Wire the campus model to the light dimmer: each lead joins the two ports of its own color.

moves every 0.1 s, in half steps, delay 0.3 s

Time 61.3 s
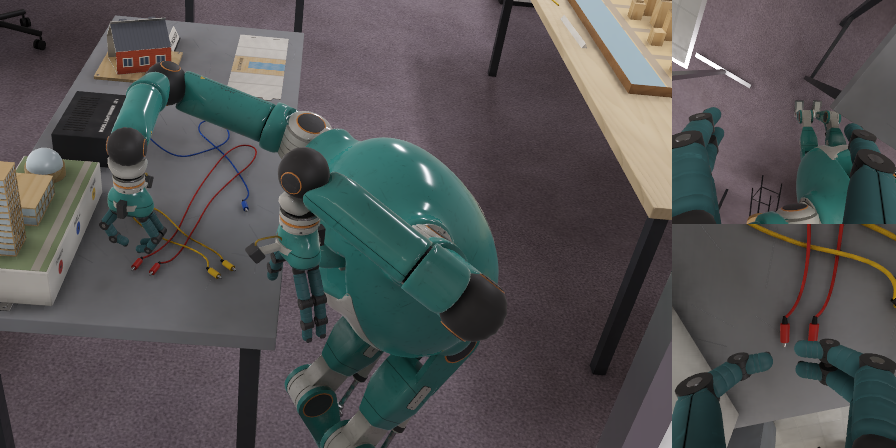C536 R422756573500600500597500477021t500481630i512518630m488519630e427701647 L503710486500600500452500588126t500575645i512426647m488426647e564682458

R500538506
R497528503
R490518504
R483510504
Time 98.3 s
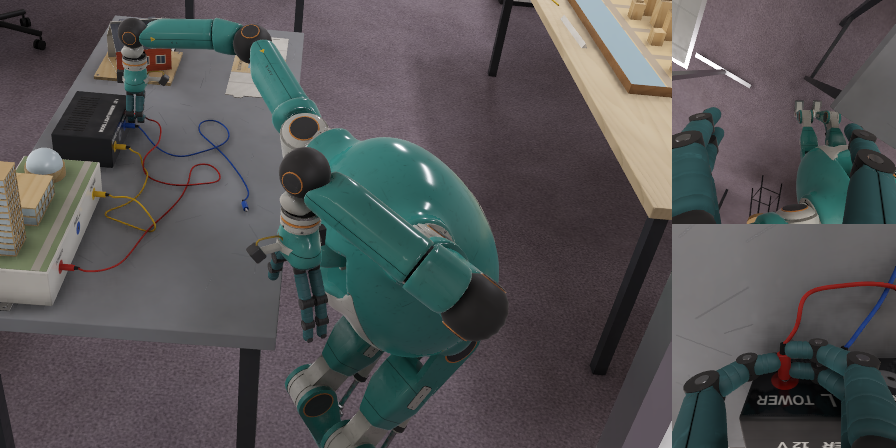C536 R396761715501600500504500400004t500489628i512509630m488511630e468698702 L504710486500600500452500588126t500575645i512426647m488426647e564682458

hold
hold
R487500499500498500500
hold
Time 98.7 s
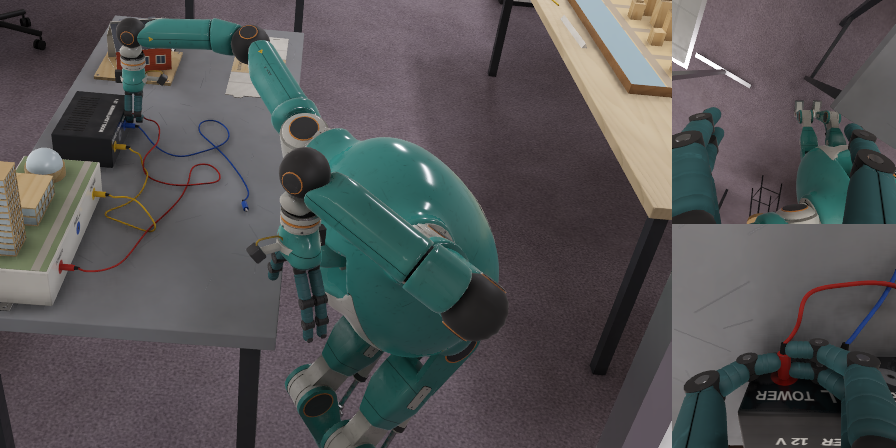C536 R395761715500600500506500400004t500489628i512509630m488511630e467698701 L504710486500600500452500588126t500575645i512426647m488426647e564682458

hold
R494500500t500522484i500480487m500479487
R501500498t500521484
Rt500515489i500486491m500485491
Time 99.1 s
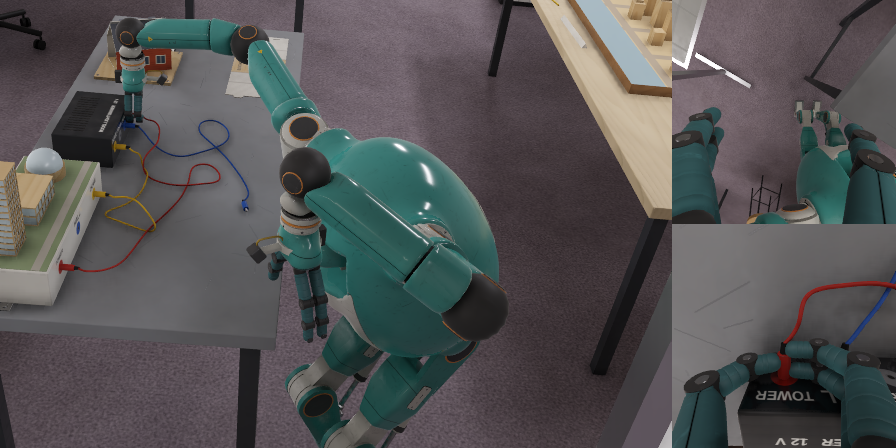C536 R395761715501600500507500400004t500489628i512509630m488511630e467698701 L504710486500600500452500588126t500575645i512426647m488426647e564682458

Rt500503497i500499497m500497497
Rt500493501i500508500m500506500
Rt500492502i500510501m500508500
R500500500t500492502i500510501m500508500
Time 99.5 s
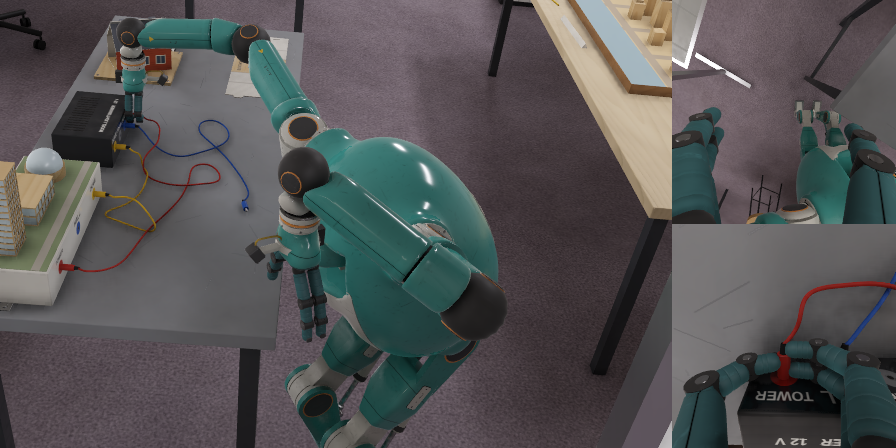C536 R395761715500600500507500400004t500488628i512509630m488511631e468698701 L503710487500600500452500588126t500575645i512426647m488426647e564682458

Rt500496501i500505501m500505500
Rt500499500i500501500m500501500
R502498501
R506488500t500501500
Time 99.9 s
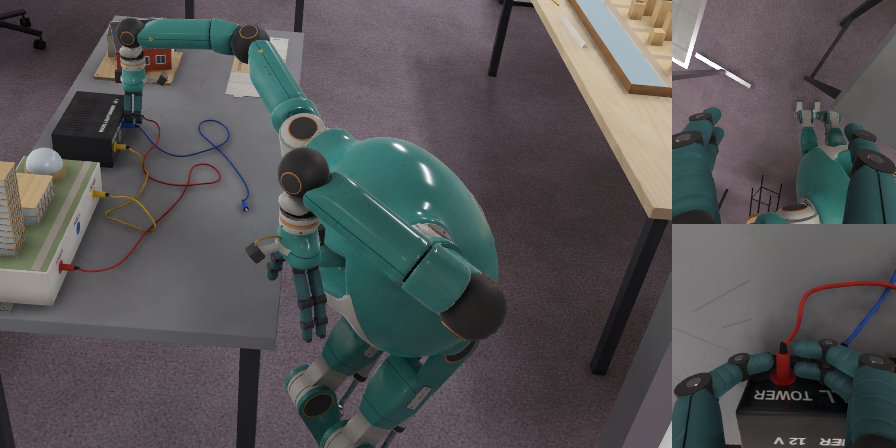C536 R395761714500600500507500400021t500480630i512518631m488518630e468698701 L503710486500600500452500588126t500575645i512426647m488426647e564682458

R515474500500498500500
R535462495500488500500
R551458486500474500500e556490521
R564460470500456500500
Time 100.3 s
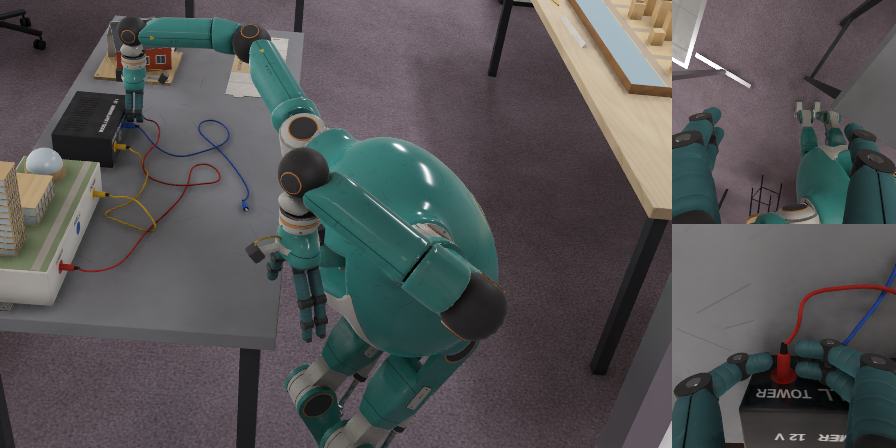C536 R396759715500600500507500400021t500480630i512518631m488518630e469698702 L503710487500600500452500588126t500575645i512426647m488426647e564682458

R569468453498442499500
R567476437498432499500
R562486428498428499500e556502512
R557494424499424497500e546508510
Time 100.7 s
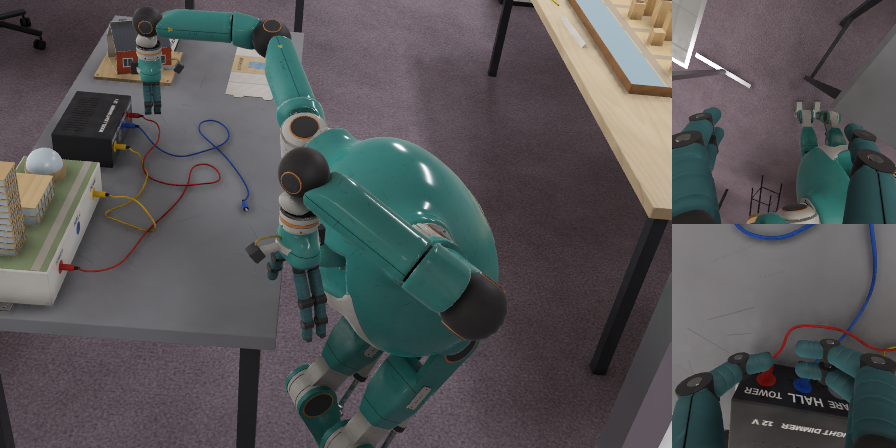C536 R407751710500600501532501405021t500481630i512518631m488518630e480695705 L503710487500600500452500588126t500575645i512426647m488426647e564682458

R553498423499422497500e536508508
R551502419498424499500e527508507
R549508417498424499500e521510507
R549512418499424497500e513512505
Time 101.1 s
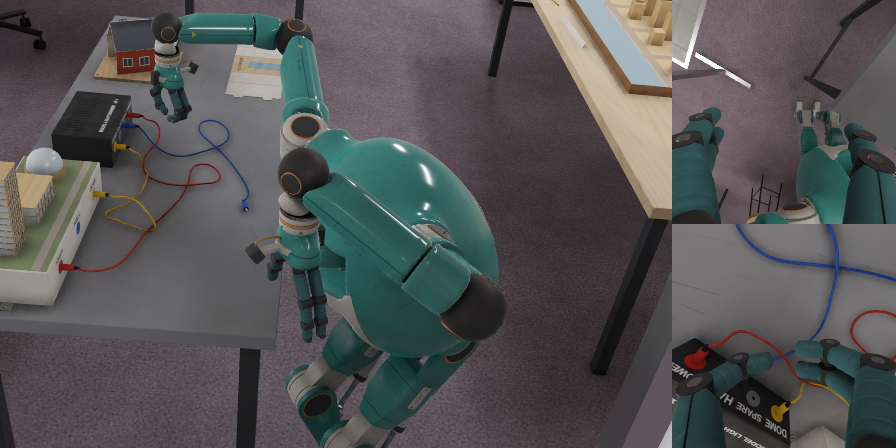C536 R421748694500600501576501436021t500481630i512518631m488518630e493695708 L503710487500600500452500588126t500575645i512426647m488426647e564682458

R549514418499424497500e507512505
R548516420498430499500e503512503
R546518424498438499500e498510504
R540518441499452497500e495508502
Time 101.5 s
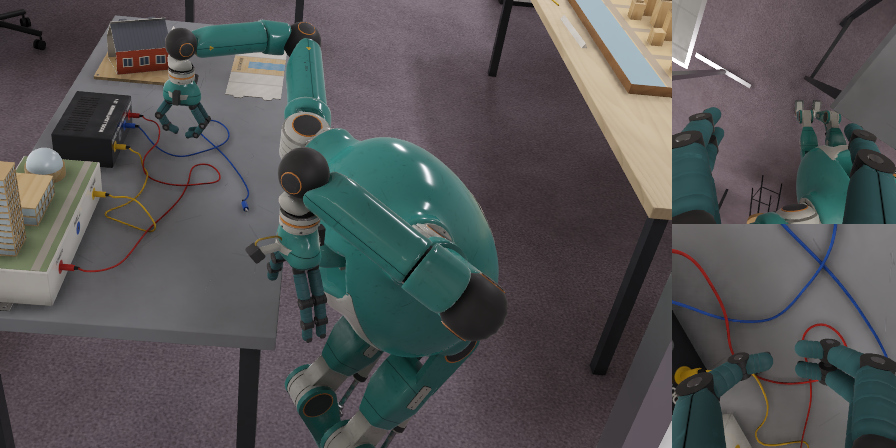C536 R432750677500600501599500488021t500481630i512518631m488518630e498697710 L503710486500600500452500588126t500575645i512426647m488426647e564682458

R530516458499466497500e495506502
R515510478498482499500
R505502493
hold
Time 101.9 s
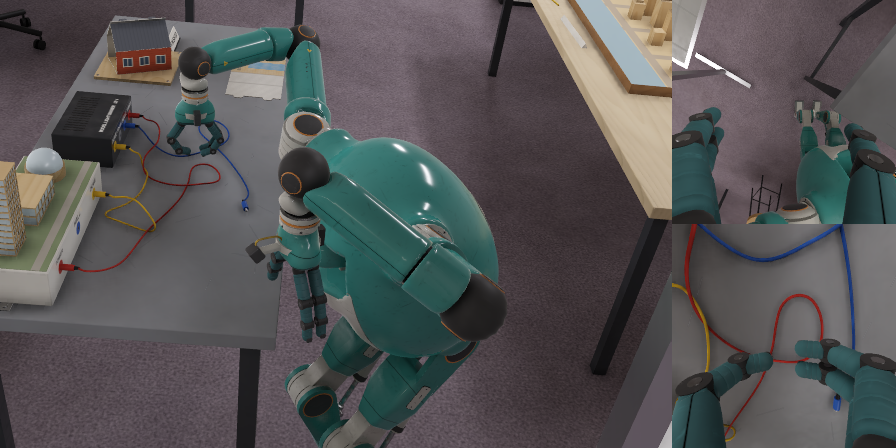C536 R441754662500600501596500530021t500481630i512518631m488518630e498699710 L503710486500600500452500588126t500575645i512426647m488426647e564682458

hold
hold
B499503500
B496509500
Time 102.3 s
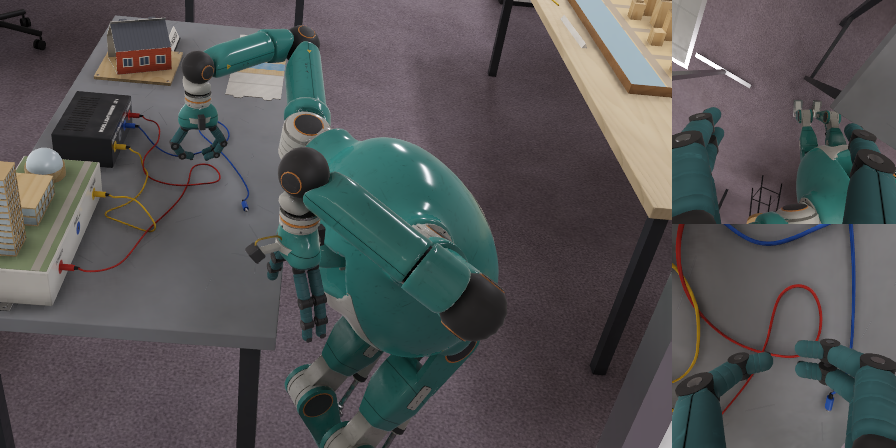C536 R442754660500600500594500535021t500481630i512518631m488518630e497699710 L503710487500600500452500588126t500575645i512426647m488426647e564682458

B494516500
B492522500
B490527500
B489531501
B488533501
